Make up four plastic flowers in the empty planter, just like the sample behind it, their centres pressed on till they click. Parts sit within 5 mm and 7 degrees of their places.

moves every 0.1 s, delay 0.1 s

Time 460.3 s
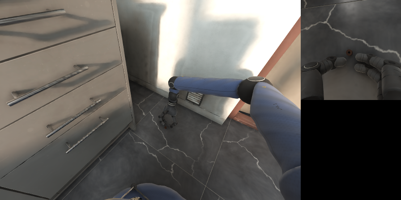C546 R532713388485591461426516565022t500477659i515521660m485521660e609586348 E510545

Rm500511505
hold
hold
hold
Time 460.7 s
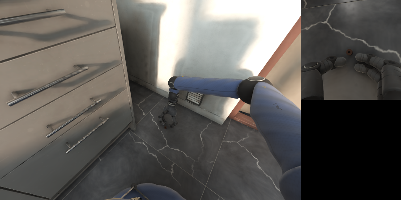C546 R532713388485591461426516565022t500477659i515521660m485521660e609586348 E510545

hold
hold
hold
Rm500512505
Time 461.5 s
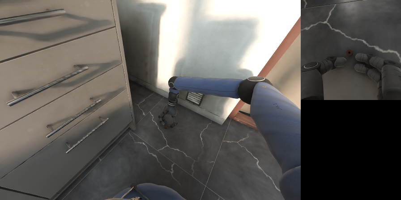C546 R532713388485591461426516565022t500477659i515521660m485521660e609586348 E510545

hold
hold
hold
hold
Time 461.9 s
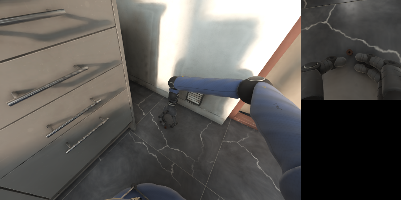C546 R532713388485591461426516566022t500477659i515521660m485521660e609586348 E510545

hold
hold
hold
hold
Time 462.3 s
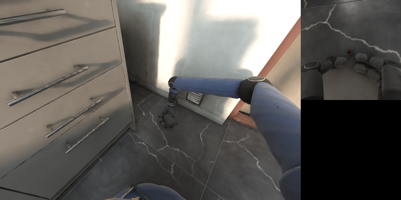C546 R532713388485591461426516566022t500477659i515521660m485521660e609586348 E510545

hold
hold
hold
hold
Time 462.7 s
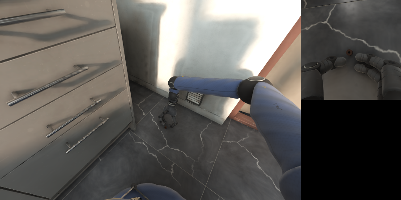C546 R532713388485591461426516566022t500477659i515521660m485521660e609586348 E510545

hold
hold
hold
hold
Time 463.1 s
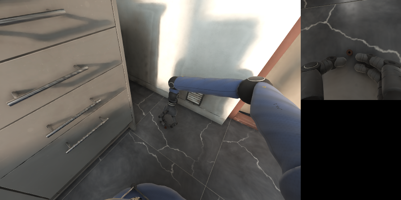C546 R532713388485591461426516566022t500477659i515521660m485521660e609586348 E510545

hold
hold
hold
hold
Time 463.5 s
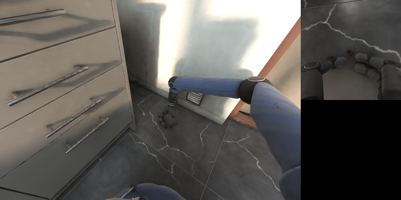C546 R532713388485591461426516566022t500477659i515521660m485521660e609586348 E510545

hold
Rm500512505
hold
hold
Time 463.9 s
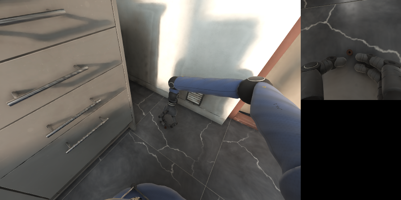C546 R532713388485591461426516566022t500477659i515521660m485521660e609586348 E510545

hold
hold
hold
hold
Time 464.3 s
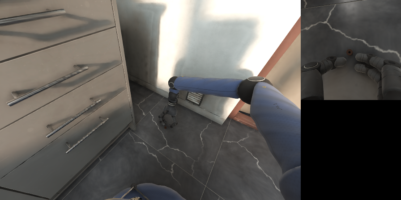C546 R532713388485591461426516566022t500477659i515521660m485522660e609586348 E510545

hold
hold
hold
hold
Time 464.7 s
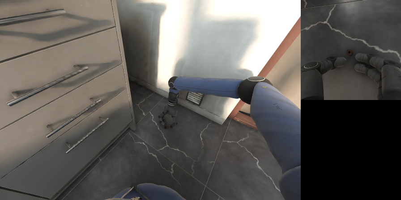C546 R532713388485591461426516566022t500477659i515521660m485522660e609586348 E510545

hold
hold
hold
hold
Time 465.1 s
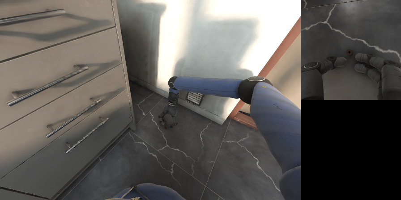C546 R532713388485591461426516566022t500477659i515521660m485522660e609586348 E510545

hold
hold
hold
hold
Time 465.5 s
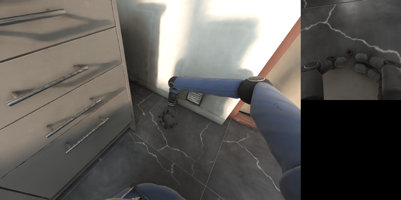C546 R532713388485591461426516566022t500477659i515521660m485522660e609586348 E510545

hold
hold
hold
hold
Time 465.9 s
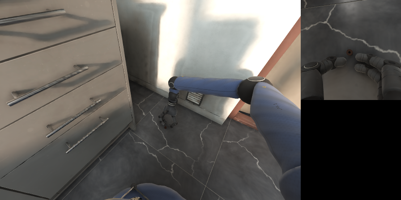C546 R532713388485591461426516566022t500477659i515521660m485522660e609586348 E510545

hold
Rm500512506
hold
hold
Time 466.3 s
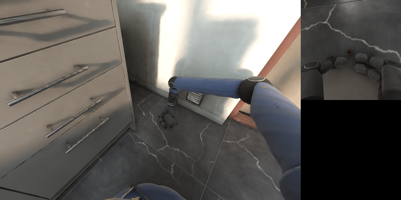C546 R532713388485591461426516566022t500477659i515521660m485522660e609586348 E510545

hold
hold
hold
R498496499e496491503
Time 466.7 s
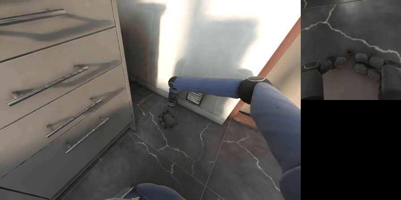C546 R532713388485591461426516566022t500477659i515521660m485522660e609586348 E510545

R498489499e497481505
R498485498500499500500e499480505
R500485497501499500500m500497498e503483502
R501489497503499499500m500491495e507488499
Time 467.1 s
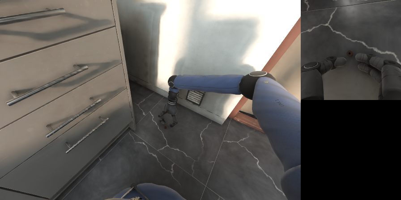C546 R532709387485591461426515565028t500477659i515521660m485533666e610578349 E510545

R500493498506498499500m500490495
R499497497507498499500
R500496497508498499500
R500497497508498499500
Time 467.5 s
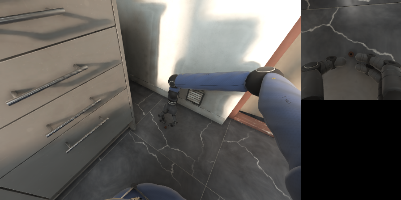C546 R532707386487594469424511564023t500477659i515521660m485523661e615574348 E510545

R500496497508497499500
R500496496510497499500
R499496495512497499500
R499496494514496499500
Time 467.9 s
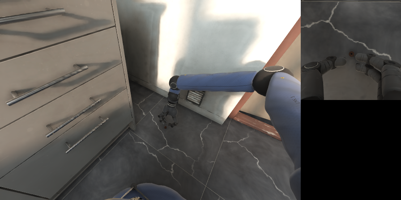C546 R532706385490598481422504562022t500477659i515521660m485522660e621572345 E510545

R500496493515496499500
R500496493515496499500e515495492
R500497493514496498500
R499497494513497498500
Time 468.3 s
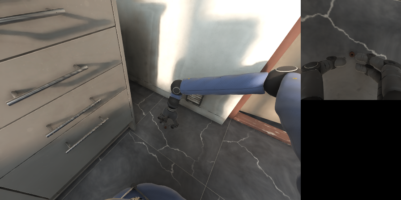C546 R532705383492600501418493557022t500477659i515521660m485522660e627570342 E510545

R499498494513497499500
R500497495513497499500
R500498495512496499500
R500499494512496498500
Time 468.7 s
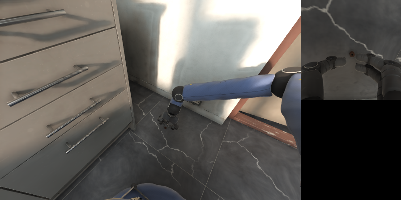C546 R532704381494598519415485551022t500477659i515521660m485522660e631571339 E510545

R500499494512497499500e507503495
R500499495512497499500
R501499495512497499500
R500499495513497498500
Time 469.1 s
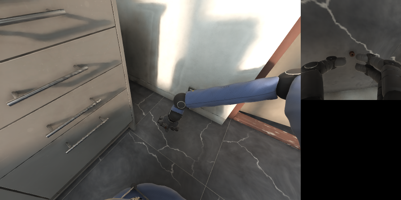C546 R532704380495593535413479544022t500477659i515521660m485522660e634572337 E510545

R500500494513496498500
R499500494513496499500
R500500495513497499500e511511491
R500500495513497499500e509510491
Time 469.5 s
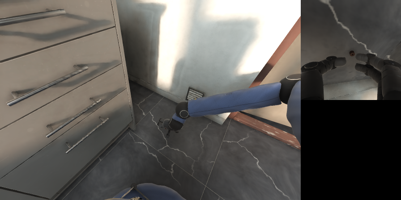C546 R531704378494586551410473535022t500477659i515521660m485522660e637576334 E510545

R499501494513496499500e509507492
R500501494512496499500e509507491
R500500495512497499500e508507492
R499500496511497499500e502501499
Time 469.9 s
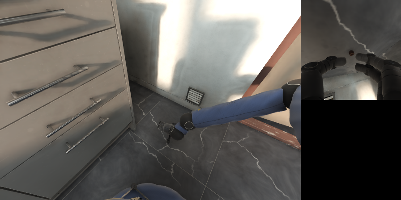C546 R531705376493576565408470525022t500477659i515521660m485522660e640580331 E510545

R499500496510497499500e491492509
R499500497508497500500
R501499498507498500500
R499500498507498500500e476496517
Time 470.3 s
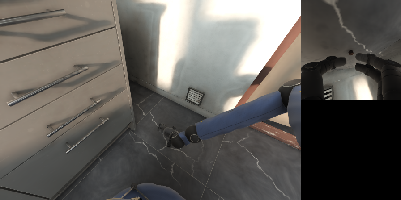C546 R531705375491568573407469518022t500477659i515521660m485522660e634575337 E510545

R498500498507498500500e488519504
R500500497507499499500e499533493
R500499499508498499500e501542488
R501500499508498499500e500545486
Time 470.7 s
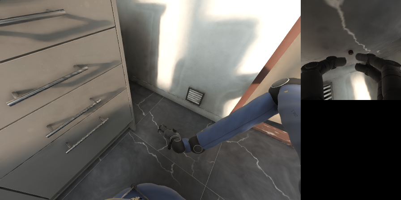C546 R531705374491561578406469513022t500477659i515521660m485522660e634586334 E510545

R503500500506499500500e497530492
hold
hold
hold
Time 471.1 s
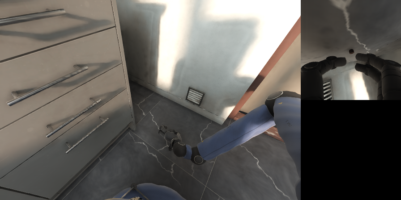C546 R532705373490557582405469509022t500477659i515521660m485522660e634592332 E510545

hold
hold
hold
R499498501
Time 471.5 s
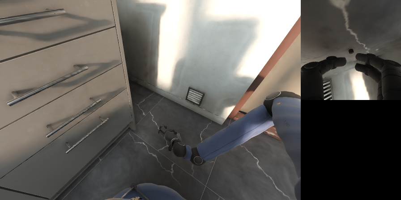C546 R532705374489556582406469509022t500477659i515521660m485522660e633593332 E510545

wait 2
Rt500500502i500498501m500498501
Rt500501502
Rm500497499
Rt500501502i500498501m500497499
Rt500501502m500497499
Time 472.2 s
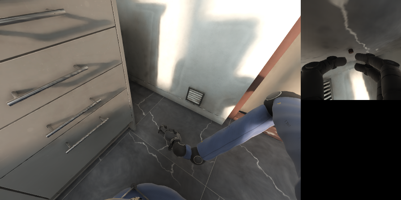C546 R531705374489556582406469509019t500478662i515519662m485519660e633593332 E510545

Rt500502501m500497498
Rt500502501i500498501m500497499
Rt500502501m500497499
Rt500502501m500497499
Ri500498500m500497498
Rm500497498
Rm500497498
Ri500498500m500497498
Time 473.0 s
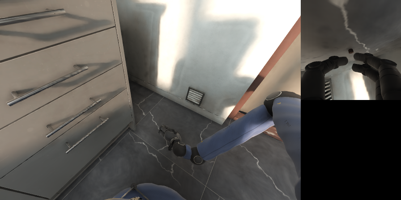C546 R531705374489556582406468509010t500481663i515516663m485512657e633593332 E510545

Rm500497498
Rt500500501m500497498
R500499499i500499501m500497498
Rm500497498
Ri500500501m500497498
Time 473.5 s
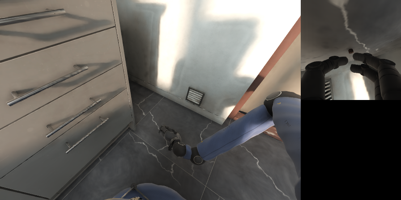C546 R531705374489556582406468509008t500481664i515514663m485508654e633593332 E510545

Ri500501501m500497498
Ri500501501m500497498
Rt500499500i500501501m500497498
Ri500501501m500497498
Ri500501501m500497498
Ri500501501m500497498
Ri500501501m500497498
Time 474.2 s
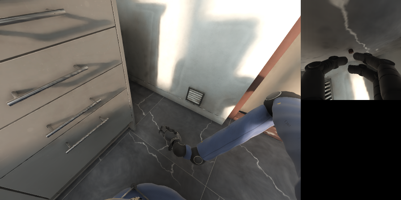C546 R531705374489556582406468509006t500480664i515516666m485502649e633593332 E510545

Ri500501501m500497498
Ri500501501m500497498
Rt500500501i500501501m500497498
Ri500501501m500497498
Ri500501501m500497498
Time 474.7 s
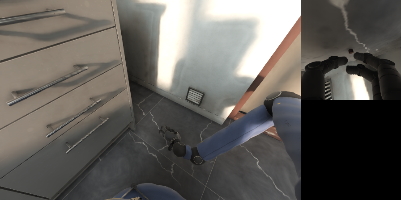C546 R531705374489556582406468509005t500480665i515517667m485498647e633593332 E510545

Ri500501501m500498498
Rt500500501i500502502m500495496
Rm500496496
Ri500502502m500496496
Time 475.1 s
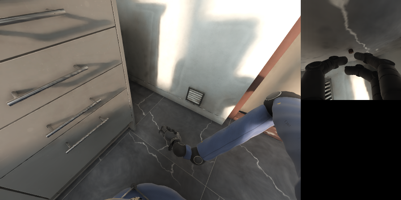C546 R531705374489556582406468509004t500480666i515518669m485494644e633593332 E510545

Ri500502502m500496495
Rm500496495
Ri500502502m500496495
Ri500502502m500496495
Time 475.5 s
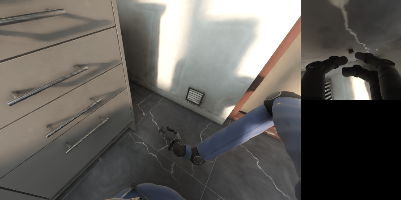C546 R531705374489556582406468509003t500480666i515521671m485489638e633593332 E510545

Ri500502502m500496495
Ri500502502m500496495
Ri500502502m500497495
Ri500502502m500497495
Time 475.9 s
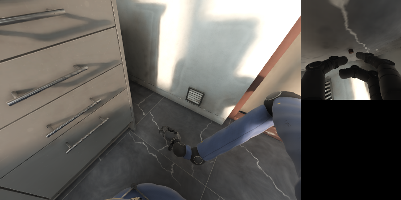C546 R531705374489556582406468509002t500480666i515524673m485485632e633593332 E510545

Ri500502502m500497495
Ri500502502m500497495
Ri500503501m500497495
Ri500503501m500497496
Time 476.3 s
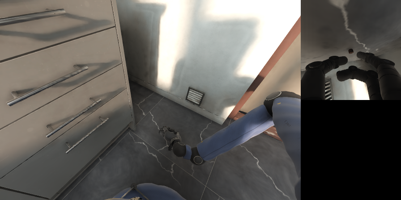C546 R531705374489556582406468509002t500480666i515526676m485482626e633593332 E510545

Ri500503501m500497497
Rm500497497
Ri500501501m500497497
Rt500494501i500501501m500497497
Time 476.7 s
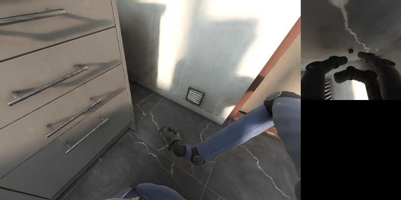C546 R531705374489556582406468509001t500480666i515529677m485478622e633593332 E510545

Ri500501501m500497497
Rt500494501i500501501
Rt500494501
Rt500494501
